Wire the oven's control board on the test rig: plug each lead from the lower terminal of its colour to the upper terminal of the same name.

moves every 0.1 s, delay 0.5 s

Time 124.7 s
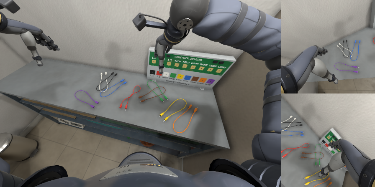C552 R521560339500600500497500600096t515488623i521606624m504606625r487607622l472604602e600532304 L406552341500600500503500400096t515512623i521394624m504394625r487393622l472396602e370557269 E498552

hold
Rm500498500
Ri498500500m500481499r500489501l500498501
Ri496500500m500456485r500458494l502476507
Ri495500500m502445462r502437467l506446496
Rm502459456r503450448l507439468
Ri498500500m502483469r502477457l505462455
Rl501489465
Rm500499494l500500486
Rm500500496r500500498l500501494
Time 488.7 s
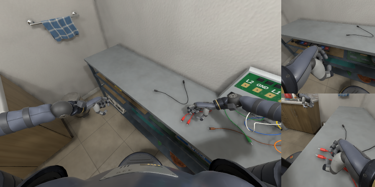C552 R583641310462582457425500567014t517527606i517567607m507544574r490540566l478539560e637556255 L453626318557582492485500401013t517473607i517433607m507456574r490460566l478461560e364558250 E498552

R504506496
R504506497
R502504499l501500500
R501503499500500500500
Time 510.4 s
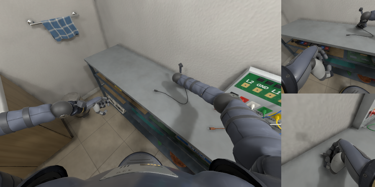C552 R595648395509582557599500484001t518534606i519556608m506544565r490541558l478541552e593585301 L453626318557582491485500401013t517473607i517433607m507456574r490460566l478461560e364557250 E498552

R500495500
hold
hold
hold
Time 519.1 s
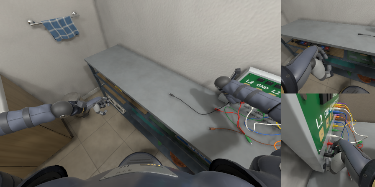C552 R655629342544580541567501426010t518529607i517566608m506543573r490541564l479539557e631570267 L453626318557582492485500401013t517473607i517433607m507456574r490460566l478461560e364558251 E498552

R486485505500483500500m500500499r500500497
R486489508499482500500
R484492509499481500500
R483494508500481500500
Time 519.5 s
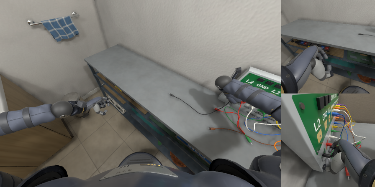C552 R653626341543580542569501428013t518527607i517567608m506543575r490540569l478539559e632568265 L452626318557582491485500401013t517473607i517433607m507456574r490460566l478461560e364557250 E498552

R480495507500481500500
R479496506500481500500
R477498505500481501500
R477499504500482500500
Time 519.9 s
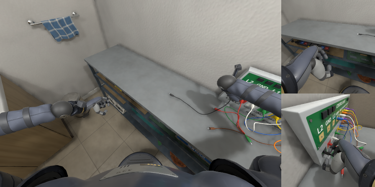C552 R646620343532580551584501446013t518527607i517567608m506543574r490540566l478539559e635564260 L453626318557582492485500401013t517473607i517433607m507456574r490460566l478461560e364558251 E498552

R475500503499482500500
R474501502499481500500
R473501501500481500500
R473502499500481500500
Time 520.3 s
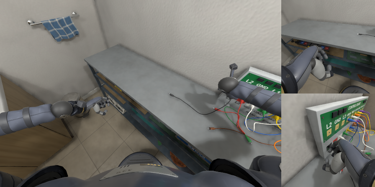C552 R637617347517580557596500472013t518527607i517567608m506543574r490540566l478539559e636561256 L453626318557582492485500401013t517473607i517433607m507456574r490460566l478461560e364557251 E498552

R473502497500481500500
R472503496499481500500
R471503495499481500500
R471504493500482500500
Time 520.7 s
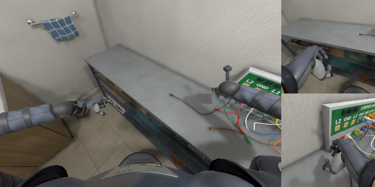C552 R626617348500581559600500499013t518527607i517567608m506543574r490540566l478539559e637559252 L453626318557582491485500401013t517473607i517433607m507456574r490460566l478461560e364557251 E498552

R471505491500482500500
R471505490500481500500
R471505489500482500500
R471505488500484500500
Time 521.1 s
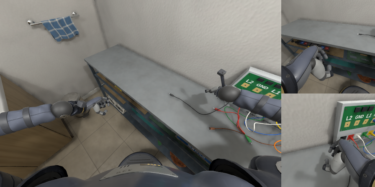C552 R614618348484581556596500527013t518527607i517567608m506543574r490540566l478539559e638557249 L453626318557582492485500401013t517473607i517433607m507456574r490460566l478461560e364557251 E498552

R470505489500489500500
R472506490499494501500
R483504495
R495501499500500500500
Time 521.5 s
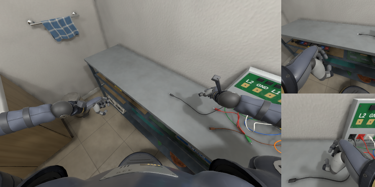C552 R602620344472582550587500549013t518527607i517567608m506543574r490540566l478539559e639556246 L453626318557582491485500401013t517473607i517433607m507456574r490460566l478461560e364557251 E498552

R500500500
hold
hold
B500500507
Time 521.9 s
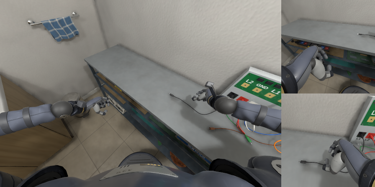C552 R587623339462582543575500566013t518527607i517567608m506543574r490540566l478539559e638557246 L453626318557582492485500401013t517473607i517433607m507456574r490460566l478461560e364558251 E498552

R500500500 B500500519
R499500500 B500500534
B500500546
R498499501 L498500499 B500500557
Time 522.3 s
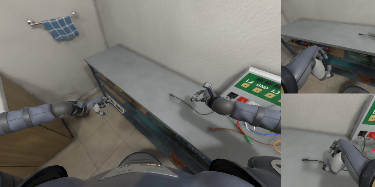C552 R586623339462582543575500566013t518527607i517567608m506543574r490540566l478539559e638557247 L453626318557582492485500401013t517473607i517433607m507456574r490460566l478461560e364557251 E498552

B500500566
B500500572
R499500500500499500500 B500500574
B500500575
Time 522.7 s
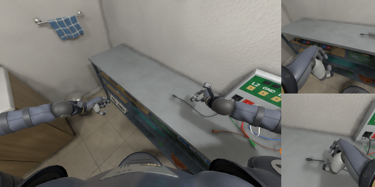C552 R586623339462582543575500566013t518527607i517567608m506543574r490540566l478539559e638557247 L452626318557582491485500401013t517473607i517433607m507456574r490460566l478461560e364558251 E498552

B500500574
B500500569
B500500562
R501500499 B500500552
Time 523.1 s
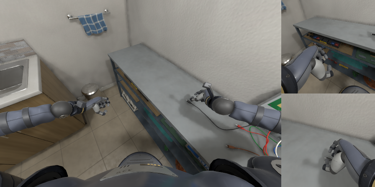C552 R586623339462582543575500566013t518527607i517567608m506543574r490540566l478539559e638558247 L452626318557582491485500401013t517473607i517433607m507456574r490460566l478461560e364557250 E498552

B500500541
B500500528
R502500499500501500500 B500500515
L502500501 B504500504
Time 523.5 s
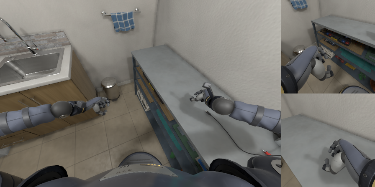C552 R586623339461582543575500567013t518527607i517567608m506543574r490540566l478539559e638558247 L452626318557582492485500401013t517473607i517433607m507456574r490460566l478461560e364557250 E498552

B513500499
B526500498
B539500499
B549500499
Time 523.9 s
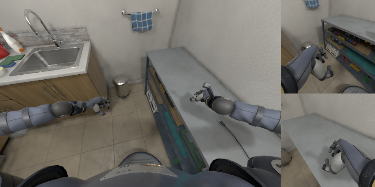C552 R586623339461582543575500567013t518527607i517567608m506543574r490540566l478539559e638557248 L452626318557582492485500401013t517473607i517433607m507456574r490460566l478461560e364557249 E498552

B557500500
B562500500
B564500500
L500500500 B562500499
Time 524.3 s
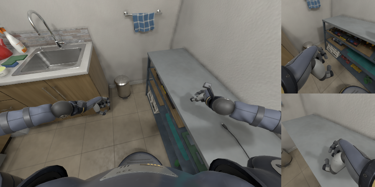C552 R586623339462582544575500566013t518527607i517567608m506543574r490540566l478539559e638558250 L453626319557582492485501401013t517473607i517433607m507456574r490460566l478461560e364558254 E498552

B559500499
B552500499
B543500500
B532500500
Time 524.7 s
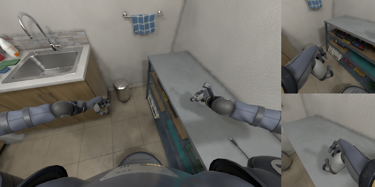C552 R586623338462582543575500566013t518527607i517567608m506543574r490540566l478539559e638557250 L453626318557582492485500401013t517473607i517433607m507456574r490460566l478461560e364558254 E498552

B520500500
B507500499
B500500494
B499500486
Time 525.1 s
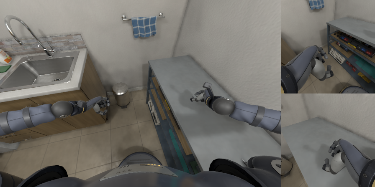C552 R586623338462582543575501566013t518527607i517567608m506543574r490540566l478539559e638557249 L453626318557582491485500401013t517473607i517433607m507456574r490460566l478461560e364557253 E498552

B500500476
R502501501 B500500467
B500500458
L501500500 B500500450
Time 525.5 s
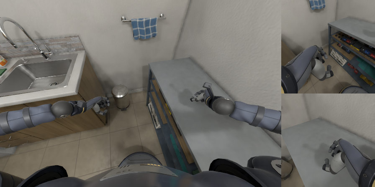C552 R586623338462582543575501566013t518527607i517567608m506543574r490540566l478539559e638557246 L453627318557582491485500401013t517473607i517433607m507456574r490460566l478461560e364557249 E498552

L501499499 B500500443
B500500437
B500500432
R500500500 B500500427
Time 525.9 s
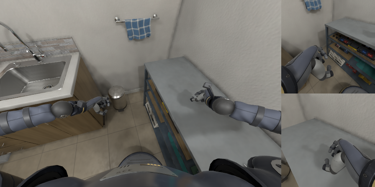C552 R586623338462582543575500566013t518527607i517567608m506543574r490540566l478539559e639557247 L453626318557582492485500401013t517473607i517433607m507456574r490460566l478461560e364558250 E498552

R501500499 L501500500 B500500423
B500500420
B500500418
B500500417
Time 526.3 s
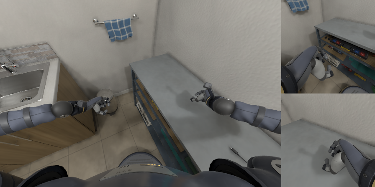C552 R586623338462582543575500566013t518527607i517567608m506543574r490540566l478539559e638557247 L453626318557582492485500401013t517473607i517433607m507456574r490460566l478461560e364558251 E498552

B500500417
B500500418
B500500420
B500500424
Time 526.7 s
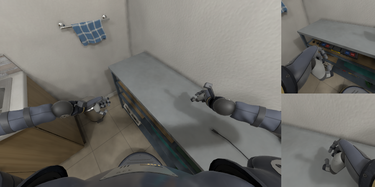C552 R587623338462582543575500566013t518527607i517567608m506543574r490540566l478539559e638557246 L453626318557582491485500401013t517473607i517433607m507456574r490460566l478461560e364558251 E498552

B500500429
B500500434
R499500500 B500500440
B500500446
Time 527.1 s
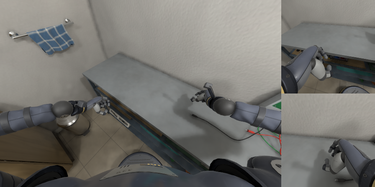C552 R587623338462582543575500566013t518527607i517567608m506543574r490540566l478539559e638557246 L453626318557582491485500401013t517473607i517433607m507456574r490460566l478461560e364558251 E498552

B500500454
L499500500 B500500462
R499500501 B500500471
B500500479
